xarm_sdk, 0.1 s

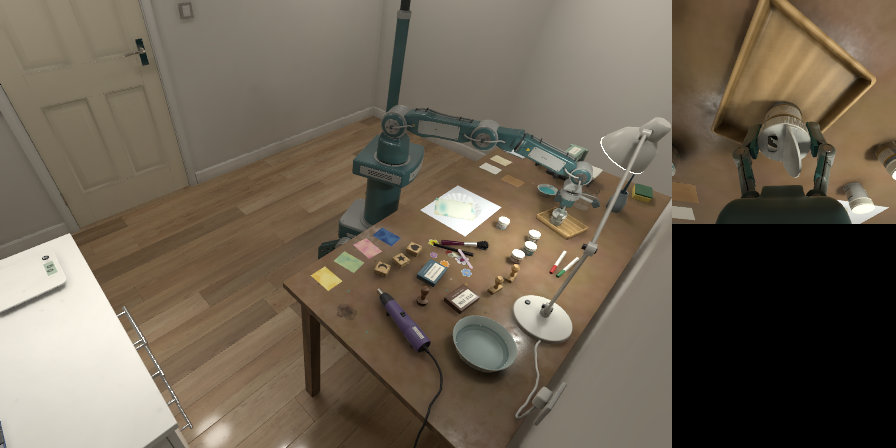R 741 -25 36, 1 0 -100, -1 -100 0, 47. Base. Camera 451 -1461 946, -33 69 -65, 89 45 3
arm.set_servo_cartesian([741.3, -24.6, 36.3, 179.9, -0.4, -0.8])
arm.set_gripper_position(570)
base.move(0.0, 0.0, 0.0)

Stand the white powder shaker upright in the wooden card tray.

arm.set_servo_cartesian([741.0, -25.2, 35.6, 179.9, -0.5, -0.8])
arm.set_gripper_position(778)
